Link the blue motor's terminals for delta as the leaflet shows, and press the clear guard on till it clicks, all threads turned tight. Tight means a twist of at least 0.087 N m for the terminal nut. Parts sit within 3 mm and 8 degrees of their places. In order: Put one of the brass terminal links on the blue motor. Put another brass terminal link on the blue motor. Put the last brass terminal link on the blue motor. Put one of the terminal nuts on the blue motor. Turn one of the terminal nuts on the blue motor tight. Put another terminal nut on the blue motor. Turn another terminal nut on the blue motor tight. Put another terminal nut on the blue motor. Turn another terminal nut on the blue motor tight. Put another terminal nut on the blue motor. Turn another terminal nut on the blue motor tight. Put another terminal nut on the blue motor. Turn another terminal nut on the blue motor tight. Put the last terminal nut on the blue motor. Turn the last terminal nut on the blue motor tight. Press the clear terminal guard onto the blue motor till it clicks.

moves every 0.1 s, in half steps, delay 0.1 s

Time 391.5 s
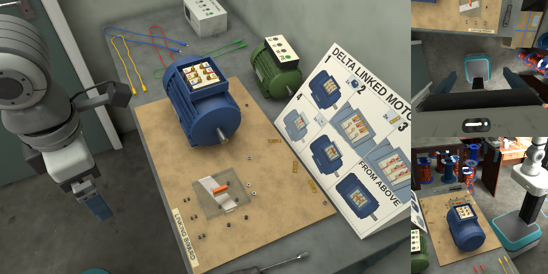C552 R451602306500600499553500415110e373504276

hold
B503500499
B510500495
B520500489
B529499481
B536499475
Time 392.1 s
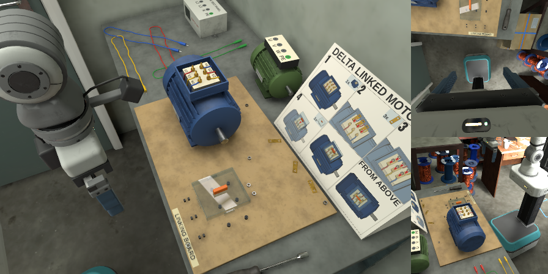C552 R459602309500600499552500415110e381504279

B541499471
B544499469
B544498468
R502500498 B542498468
B537498472
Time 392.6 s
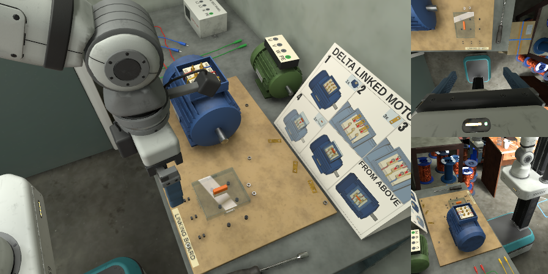C552 R480602312499600499546500411110e397504287

B529497477
R498500500 B520496484
B510495493
hold
hold
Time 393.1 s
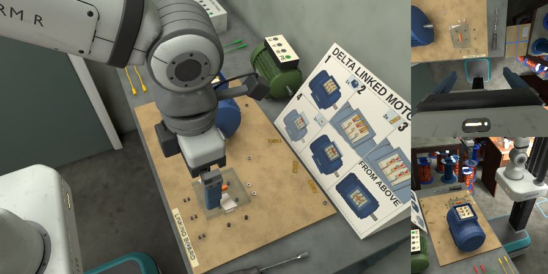C552 R492603311499600499541500409110e410504292

hold
hold
hold
hold
hold
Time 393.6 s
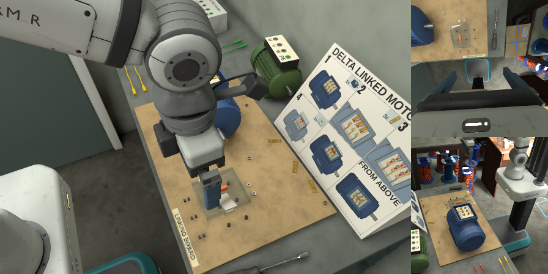C552 R492602311499600499541500409110e410504292

B500500500
R500504500
R500514500e500514500
R500528500e498530500
R500538500e498540500
R500546500e502542500
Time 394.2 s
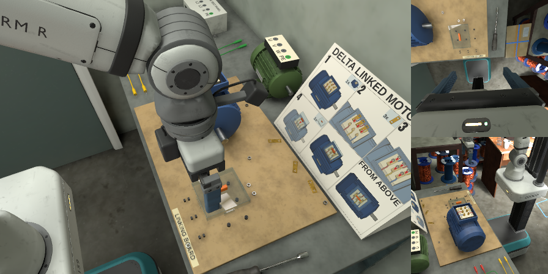C552 R492606311499600499541500409110e410507292

R500550500e504542502
R500546500e502542500
R500544500e500542500
R500542500e500542500
R500540500e500542500
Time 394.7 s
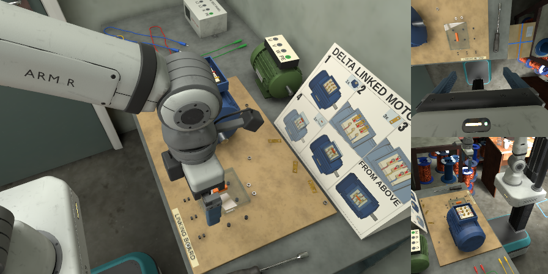C552 R492620311499600499541500409110e411521292

R500538500e498542500
R500540500e500542500
R500540500e500542500
R500542500e500542500
R500540500e500542500
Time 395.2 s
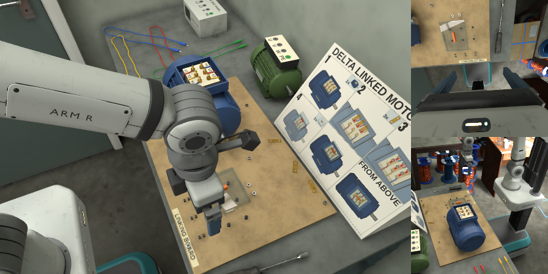C552 R492631311499600499541500409110e411533292

R500538500e500542500
R500532500e496540498
R500522500e494534498
hold
hold
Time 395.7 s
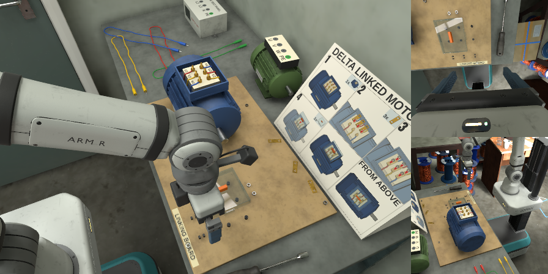C552 R492640311500600499541500409110e410542292

R500502500
hold
hold
R511494509500496500460
R524490522500492500460
